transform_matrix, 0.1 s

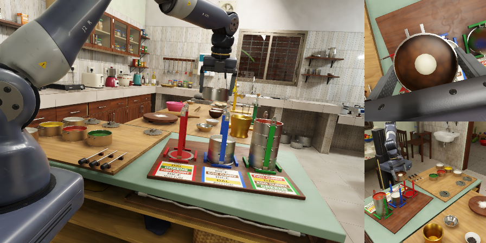R 512 -412 269, 26 -1 -97, -8 -100 -1, 96. Base. Camera -279 -328 316, 98 3 -22, 5 -99 9
matrix: 0.963 -0.082 0.258 0.512 -0.081 -0.997 -0.013 -0.412 0.258 -0.009 -0.966 0.269; gripper: 0.096
base: 0.000 0.000 0.000

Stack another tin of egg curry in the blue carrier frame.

matrix: 0.964 -0.069 0.257 0.488 -0.067 -0.998 -0.015 -0.446 0.258 -0.002 -0.966 0.266; gripper: 0.084
